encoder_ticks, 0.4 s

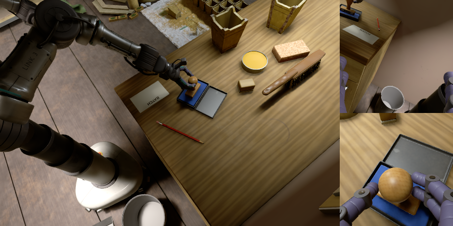R joints 104 -16 -39 87 111 1 48, 437 -360 80, 40 -61 -68, -83 -56 0, 29, tips 0 -22 96, 8 19 97, -8 18 97. L joints 113 40 21 96 33 -67 -34, 301 105 155, -19 -96 -19, -94 12 33, 83, tips 0 50 96, 8 -49 97, -8 -49 97. Torso joints 396. Camera 105 -571 628, 32 33 -89, 57 -82 -10
3227,1862,1600,3033,3310,2063,2592,29,0,-22,96,8,19,97,-8,18,97,3330,2501,2288,3143,2426,1284,1666,83,0,50,96,8,-49,97,-8,-49,97,396

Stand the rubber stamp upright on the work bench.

3243,1863,1609,3043,3306,2068,2586,10,0,-9,93,8,9,94,-8,8,94,3331,2502,2288,3143,2426,1284,1666,83,0,50,96,8,-49,97,-8,-49,97,396
